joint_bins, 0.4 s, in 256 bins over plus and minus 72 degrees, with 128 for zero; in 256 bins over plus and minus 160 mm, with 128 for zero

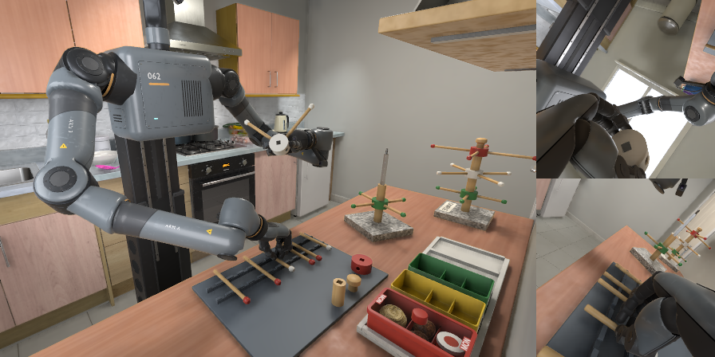R joints 29 29 -56 76 -94 39 118, 452 66 38, 3 19 -98, 15 97 19, 1, tips 18 40 121, 24 57 123, 6 57 122, -13 40 65. L joints -7 46 -9 104 -44 88 -21, 395 148 332, 39 -89 22, 87 44 23, 46, tips 17 -13 123, 26 -75 125, 6 -75 124, -14 -43 56. Torso joints 831. Base. Camera 872 -457 474, -62 72 -30, 76 65 0

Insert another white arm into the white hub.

127 127 128 126 129 128 126 35 128 128 128 128 128 129 128 128 128 128 128 128 128 128 128 128 128 128 128 81 128 128 128 128 128 128 128 128 128 128 128 128 128 128 128 128
